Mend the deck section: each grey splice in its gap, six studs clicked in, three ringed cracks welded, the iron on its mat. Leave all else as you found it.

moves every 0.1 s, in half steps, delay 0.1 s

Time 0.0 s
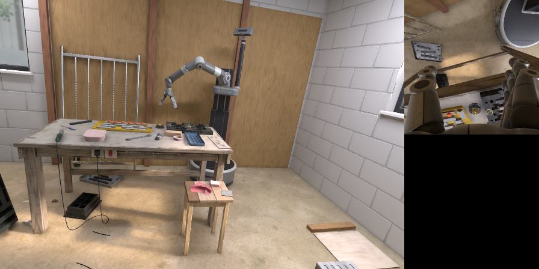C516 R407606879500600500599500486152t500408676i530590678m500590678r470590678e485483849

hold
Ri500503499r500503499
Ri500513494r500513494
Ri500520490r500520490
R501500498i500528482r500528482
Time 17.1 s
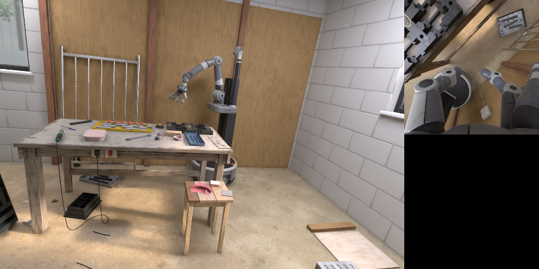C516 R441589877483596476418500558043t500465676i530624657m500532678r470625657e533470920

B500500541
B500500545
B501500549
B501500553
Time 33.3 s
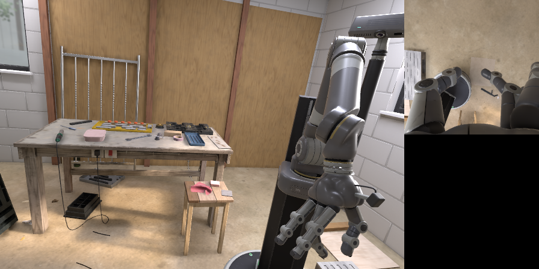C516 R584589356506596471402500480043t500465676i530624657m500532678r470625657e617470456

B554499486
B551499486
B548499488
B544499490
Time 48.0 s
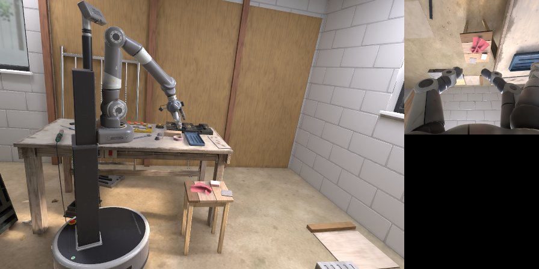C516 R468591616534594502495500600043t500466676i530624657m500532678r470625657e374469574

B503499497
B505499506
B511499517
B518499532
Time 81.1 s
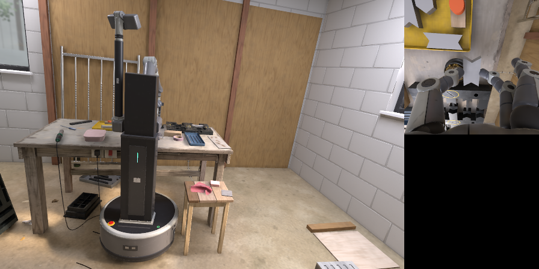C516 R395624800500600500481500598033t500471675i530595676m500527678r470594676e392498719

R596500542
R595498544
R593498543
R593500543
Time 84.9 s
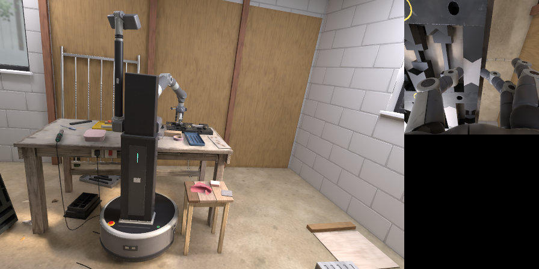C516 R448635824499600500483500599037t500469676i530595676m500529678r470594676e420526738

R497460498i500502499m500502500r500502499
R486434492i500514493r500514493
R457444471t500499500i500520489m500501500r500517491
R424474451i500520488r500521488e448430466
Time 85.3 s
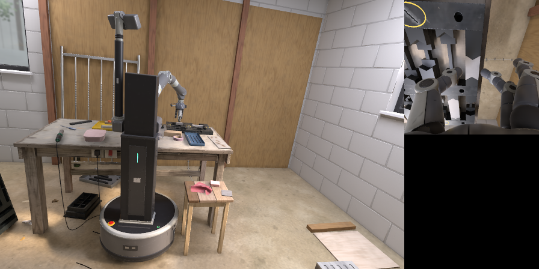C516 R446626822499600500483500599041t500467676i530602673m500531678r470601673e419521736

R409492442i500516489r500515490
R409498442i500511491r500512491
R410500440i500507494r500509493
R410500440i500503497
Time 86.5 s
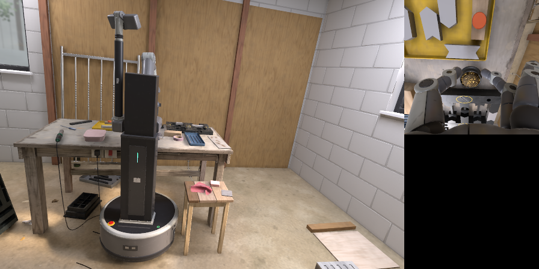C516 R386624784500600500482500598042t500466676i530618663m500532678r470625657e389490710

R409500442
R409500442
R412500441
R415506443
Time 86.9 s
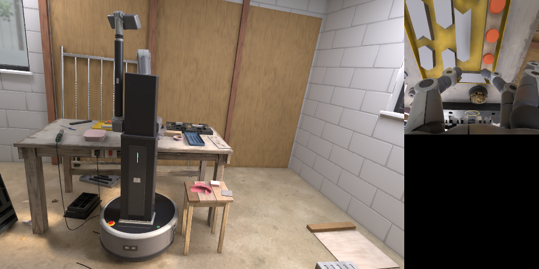C516 R366624771500600500482500598042t500466676i530619662m500532678r470625657e381486702

R438524460
R464542478
R486532492
R496510495
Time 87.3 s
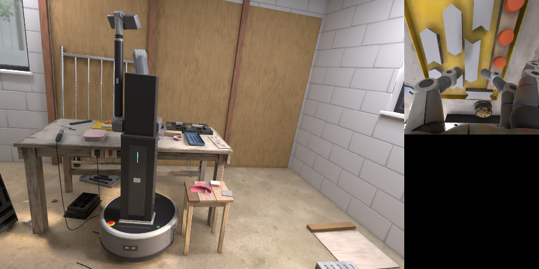C516 R354630763500600499482501598042t500466676i530619662m500532678r470625657e375487700

hold
hold
R501500503
hold
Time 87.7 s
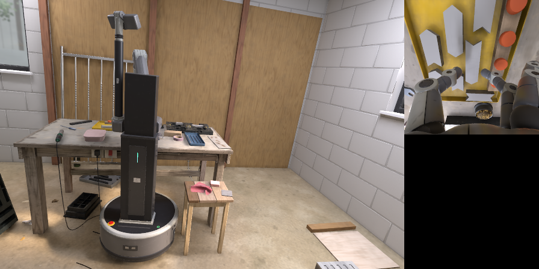C516 R354630763500600500482500598042t500466676i530619662m500532678r470624657e374487701

R501500503
hold
hold
hold
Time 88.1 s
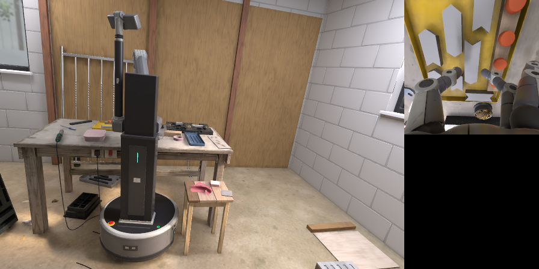C516 R354630763500600500482500598042t500466676i530619662m500532678r470624657e375487701

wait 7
R503518499
R503534499
R502538501500498500500
R502530501t500504500m500495500
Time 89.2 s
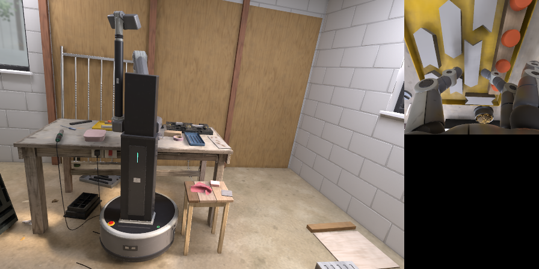C516 R354635763500600499482501598042t500466676i530619662m500532678r470624657e374489703

R501518498m500494500
R501510498t500504500
Rt500501500m500498499
Rt500506498i500504497m500489496r500498501
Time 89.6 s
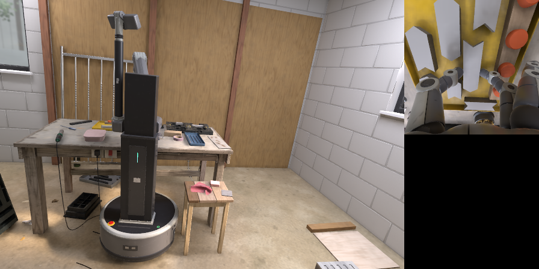C516 R354639763500600500481500598036t500469676i530619662m500528679r470624657e373491706

Rt500513496i500500499m500479492r500494505
Rt500516495i500496503m500475491r500492507
R500492500t500516495i500492506r500492506
R502460501t500516495i500492506m500476491r500492506
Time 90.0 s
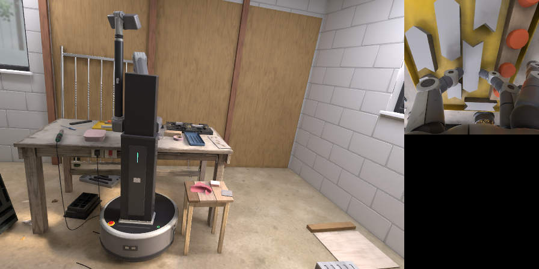C516 R354639763500600500481500598032t500470675i530618663m500526677r470619662e373491706

R503430502500504500500i500492505m500477492r500492506
R518430509500520500500i500492505r500492505
R535450519500536500500t500515495i500492505m500478492r500492505
R555476529500554500500i500492505r500493504e504496493
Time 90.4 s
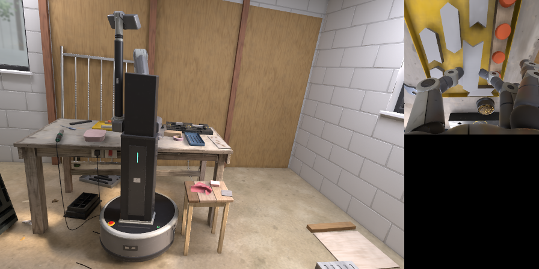C516 R357626765500600500492500600032t500470675i530608669m500526677r470609669e376486700

R569492533498568499500t500514496i500492505m500479493r500493504
R574498536498574499500i500494503r500493504
R576498540500576500500i500496502
R578498538501576498500r500496502
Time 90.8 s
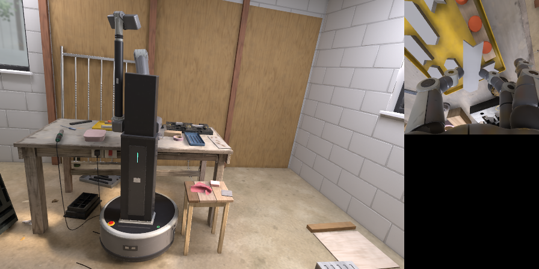C516 R372624772500600499543501590032t500471675i530599675m500526677r470601674e377486700

R579500536501576498500t500513496i500497501
R576498540500576500500
R579500539500578500500
R578500538503576499500i500498500m500480493r500498501
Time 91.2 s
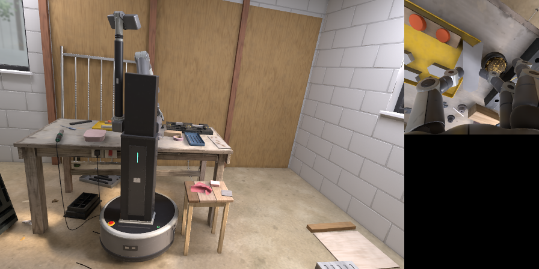C516 R390624781500600499586501551032t500471675i530596676m500526677r470598675e378490706

R578500538503576499500
R578498538501576498500
R578500538501576498500
R578500538501576498500
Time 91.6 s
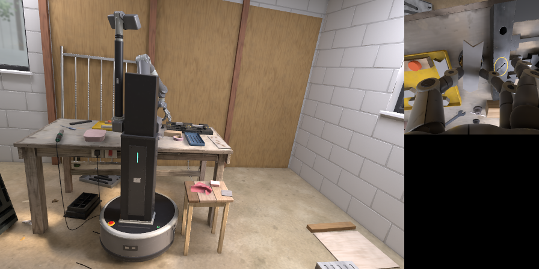C516 R407624789500600500600500493032t500471675i530594676m500526677r470596676e378495713

R578500538500576500500
R578500538502578501500
R579500539503578499500
R578498538501576498500
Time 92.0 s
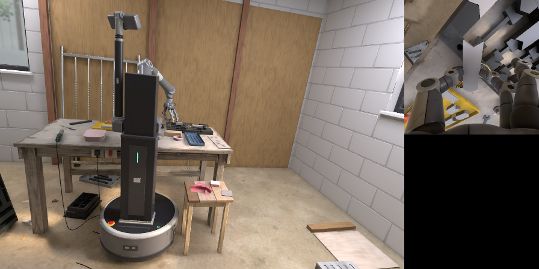C516 R424624797500600500578500438032t500471675i530594676m500526677r470596676e380504722

R576500537501574498500
R569500533501568498500
R558504528502556501500
R540520520502540501500
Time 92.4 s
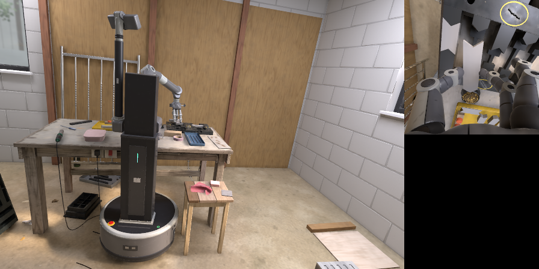C516 R440624805500600499534499406032t500471675i530594676m500526677r470596676e384515732

R526536511501524498500
R510526506
R502508501
hold
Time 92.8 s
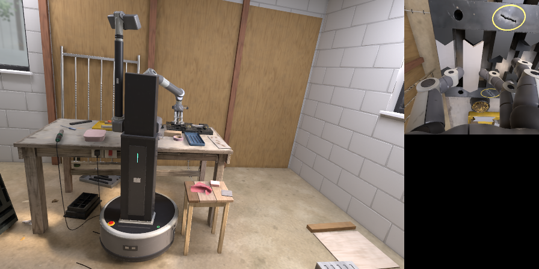C516 R445629807500600500519500402032t500471675i530594676m500526677r470596676e387522736

hold
R500498500500500500500
hold
hold
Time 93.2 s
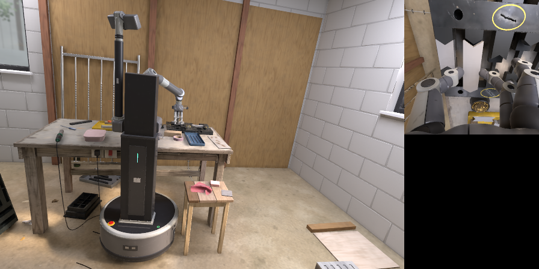C516 R445629807500600500519500402032t500471675i530594676m500526677r470596676e387522736

R500500500
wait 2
R498504499
R498508496
R499510497500500504500
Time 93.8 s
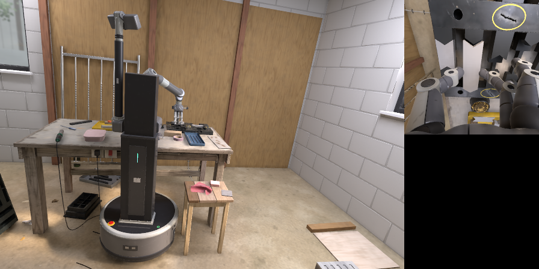C516 R445630807500600500519500402032t500471675i530594676m500526677r470596676e387522736

R503508499499500509500
R506504501499500506500
R504502500
R500504500500500496500
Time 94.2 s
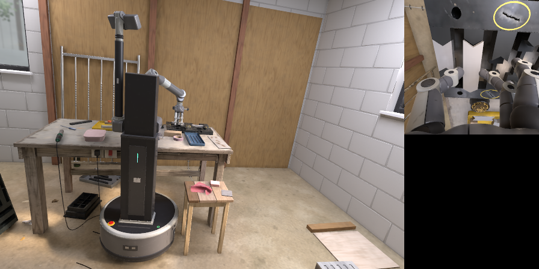C516 R445631807496600499519500402032t500471675i530594676m500526677r470596676e390523737

R498506499502500492500
R497510498502500492500
R496514500501500494500
R496516500
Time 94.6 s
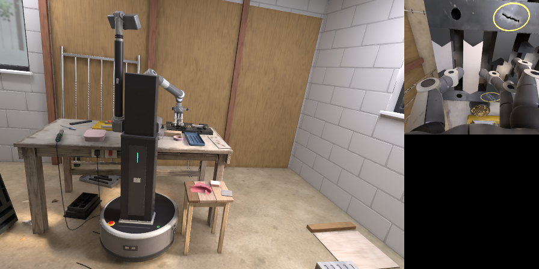C516 R445633807501600501519500402032t500471675i530594676m500526677r470596676e387523737

R494516499
R496510500
hold
hold
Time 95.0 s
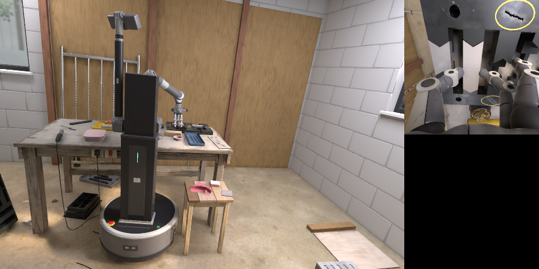C516 R445635807502600500519500402032t500471675i530594676m500526677r470596676e386525737

R497500501500500500500t500510497m500485495
Rt500503499m500495499
Rt500499500m500501500
Rt500498500m500502500
Rt500497500m500503500
R498492499
R498464496t500497500i500504498m500502500r500504498
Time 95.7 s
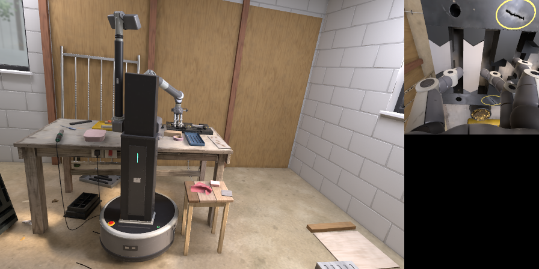C516 R445636807502600500519500402037t500469675i530594676m500529678r470596676e386525737

R493438493t500499500i500511495r500511494
R465446476t500499500i500519490r500517490
R437470457i500517490m500501500r500516490e442460460
R423486446i500518488r500515490e434462455
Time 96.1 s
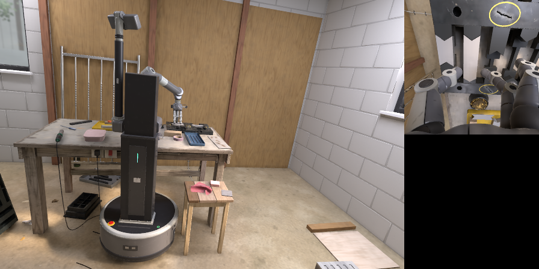C516 R441626804502600501519501402041t500467675i530604672m500531678r470605671e383518733

R418494443r500512490
R421500442i500509493r500509492
R418502443497500501500i500505496r500506495
R416500442
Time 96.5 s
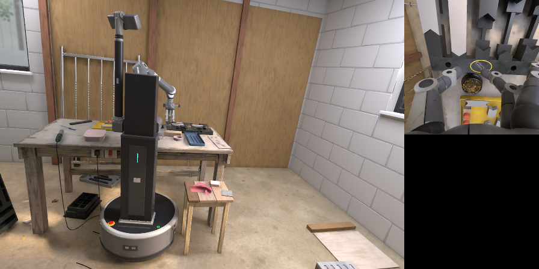C516 R424624792502600501519501402042t500467675i530621660m500532678r470621660e369509722

R418498443497502501500i500502498
R418498443
R420500444499500502500
R420500444
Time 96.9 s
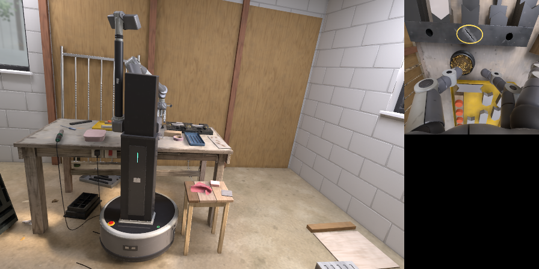C516 R405624780502600501518500402042t500467675i530624658m500532678r470625657e358503709

R420500444
R418500443497500501500
R418500443
R421502445
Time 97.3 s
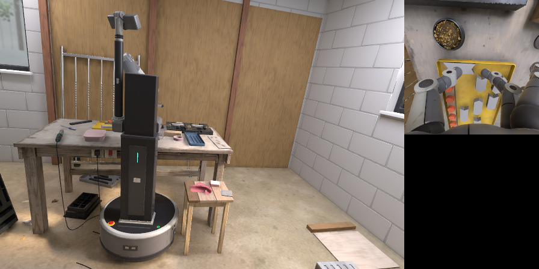C516 R387624767501600501518501402042t500466675i530624657m500532678r470625657e349498695

R425508447499500502500
R446526462
R470540480
R490530494
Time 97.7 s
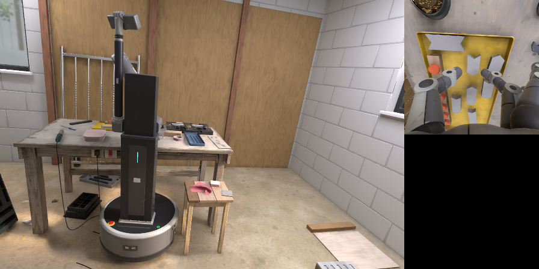C516 R371626756500600501518501402042t500466675i530624657m500532678r470625657e343496683

R498510499
hold
hold
hold
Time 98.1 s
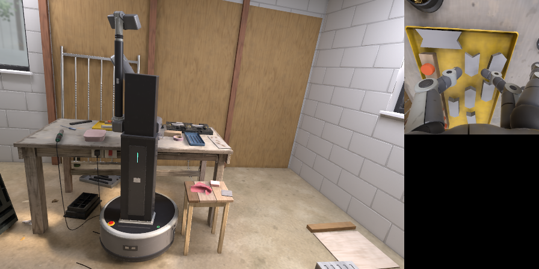C516 R370630755500600500518500402042t500466675i530624657m500532678r470625657e342498685

hold
hold
R503518499
R504534500
R502536501
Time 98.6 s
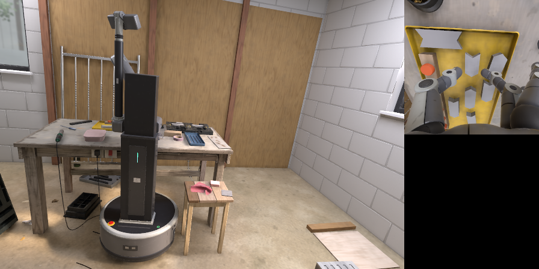C516 R370632755500600500518500402042t500466675i530624657m500532678r470625657e342499686

R500528500t500503500m500496500
R501516498m500495500
R500508500t500504500
R500504500t500504501m500496500
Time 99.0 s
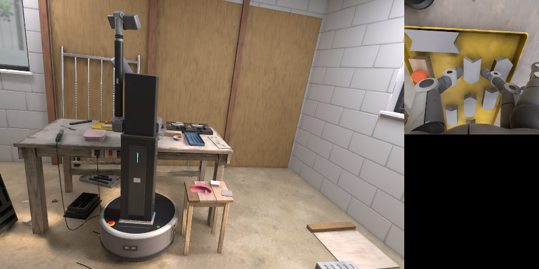C516 R370638755500600500518500402038t500468675i530624657m500529678r470625657e340502689

Rt500501500m500496499
Rt500508498i500496504m500485495r500497502
Rt500515495i500493506m500475491r500493506
R500494500t500516495i500493506m500475491r500492507
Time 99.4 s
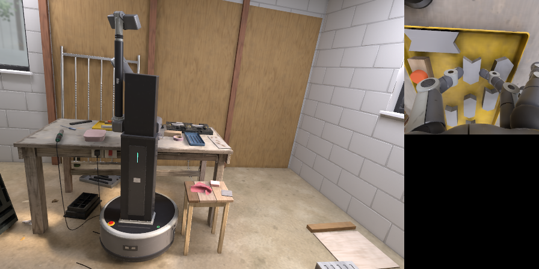C516 R370639755500600500518500402033t500470676i530623658m500526677r470622659e340502689

R502464501t500516495i500492506r500492506
R507434500i500492506m500477492r500492506
R536432503t500515496i500492506m500479493r500492506
R568450508t500514496i500492505r500492505
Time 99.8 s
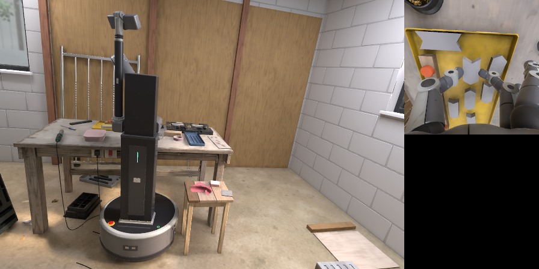C516 R372629755500600501519501402032t500470675i530614666m500525677r470613666e342498685

R591474511i500492505m500480493r500492505
R601490510t500513496i500492505r500496502
R604498510t500512496i500492505m500481494r500495503
R603500512i500492504r500495503
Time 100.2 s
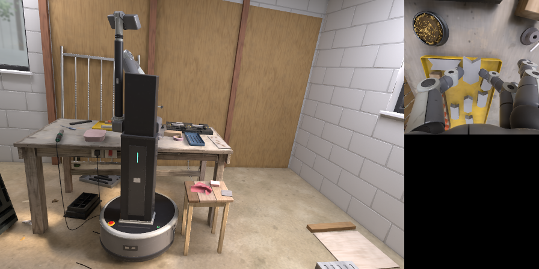C516 R392624758500600500518500402032t500470675i530604672m500526677r470605671e352493690

R605500513m500482494r500494503
R605500513r500497501
R603500512i500496501r500498501
R603498512r500497501
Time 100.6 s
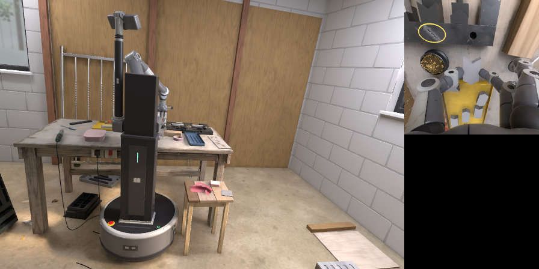C516 R415624760500600500519500402032t500471675i530597675m500526678r470599674e362493701

R603498512
R603498512
R603500512r500497501
R605500513
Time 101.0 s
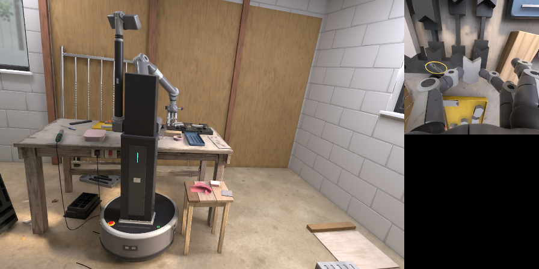C516 R438624762500600500518500402032t500471675i530594676m500526678r470596676e374496712

R603498512
R604498510
R604498510
R603500512
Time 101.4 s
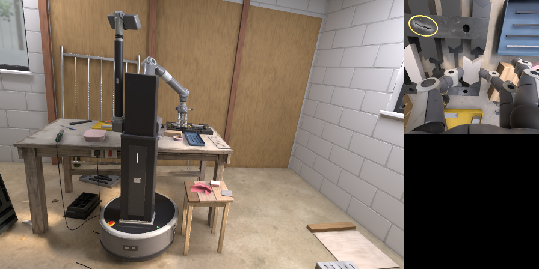C516 R461624765500600500518500402032t500471675i530594676m500526678r470594676e389500721

R603498512
R603498512501498498500
R605500513
R599504511
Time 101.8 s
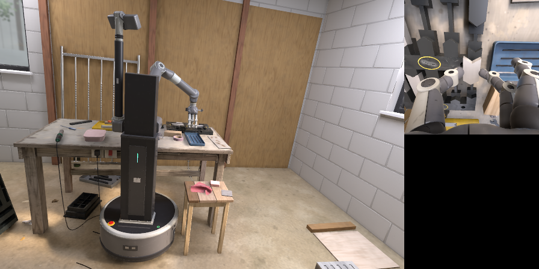C516 R484624767500600499519499402032t500471675i530594676m500526678r470594676e405507728

R575520508
R546534505
R521526504
hold
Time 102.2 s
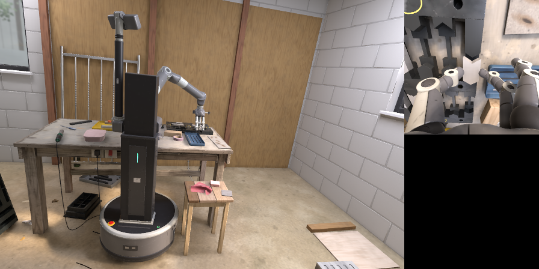C516 R499629768500600499519499402032t500471675i530594676m500526678r470594676e418515732

hold
hold
hold
hold
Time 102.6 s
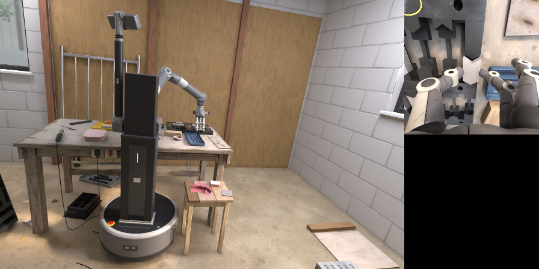C516 R499629769500600500519500402032t500471675i530594676m500526678r470594676e418515732

hold
R501504498500500504500
R501508498498500511500
R504508498496500514500
R505508499497500517500
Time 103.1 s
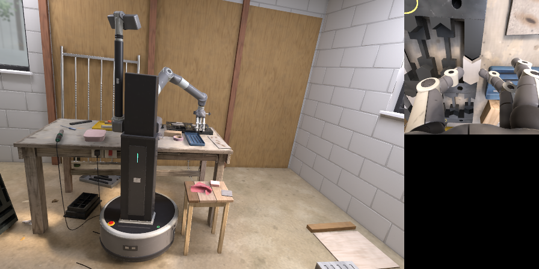C516 R499630768495600499519500402032t500471675i530594676m500526678r470594676e421516732

R506506501
R506504501
R499502502501500494500
R497504498502500485500
